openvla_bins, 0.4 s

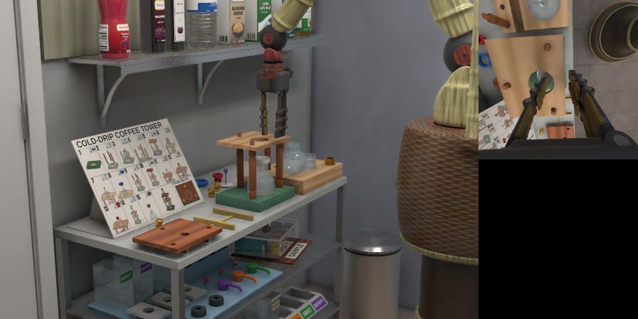R 102 -92 2166, 0 97 24, 81 14 -57, 42. Base. Camera 657, 0 -97 -24

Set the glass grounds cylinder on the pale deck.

158 111 185 125 159 139 143 128 128 128
